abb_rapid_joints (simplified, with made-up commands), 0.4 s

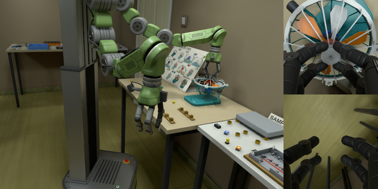R joints 50 -4 47 74 112 158 -8, 352 -520 154, 0 0 -100, 34 94 0, 35, tips 19 -26 146, 18 25 147, -18 25 147, -18 -25 146. L joints -2 38 21 46 132 132 118, 651 176 167, -1 0 -100, -96 28 1, 7, tips 19 11 146, 18 -12 146, -18 -12 145, -18 12 146. Torso joints 763. Base. Camera 409 -1166 516, -13 93 -36, 99 15 5
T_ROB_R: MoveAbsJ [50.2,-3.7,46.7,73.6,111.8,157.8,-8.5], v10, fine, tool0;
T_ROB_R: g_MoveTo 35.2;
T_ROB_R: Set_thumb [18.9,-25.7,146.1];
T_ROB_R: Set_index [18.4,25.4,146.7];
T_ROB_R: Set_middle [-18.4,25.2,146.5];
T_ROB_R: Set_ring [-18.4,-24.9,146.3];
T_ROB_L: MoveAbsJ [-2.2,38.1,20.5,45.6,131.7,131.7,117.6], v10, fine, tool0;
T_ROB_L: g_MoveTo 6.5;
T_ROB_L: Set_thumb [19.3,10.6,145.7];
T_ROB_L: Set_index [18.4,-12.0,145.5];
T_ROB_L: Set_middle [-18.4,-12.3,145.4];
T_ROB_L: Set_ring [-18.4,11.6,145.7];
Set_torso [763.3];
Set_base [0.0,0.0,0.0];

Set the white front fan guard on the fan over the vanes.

T_ROB_R: g_MoveTo 35.1;
T_ROB_R: Set_thumb [18.9,-25.9,146.1];
T_ROB_R: Set_index [18.4,25.8,146.8];
T_ROB_R: Set_middle [-18.4,25.5,146.6];
T_ROB_R: Set_ring [-18.4,-25.2,146.4];
T_ROB_L: MoveAbsJ [-2.1,38.1,20.7,45.6,131.5,132.0,117.4], v10, fine, tool0;
T_ROB_L: g_MoveTo 28.2;
T_ROB_L: Set_thumb [18.1,21.4,146.5];
T_ROB_L: Set_index [18.4,-22.7,146.6];
T_ROB_L: Set_middle [-18.4,-22.6,146.5];
T_ROB_L: Set_ring [-18.4,21.6,146.8];
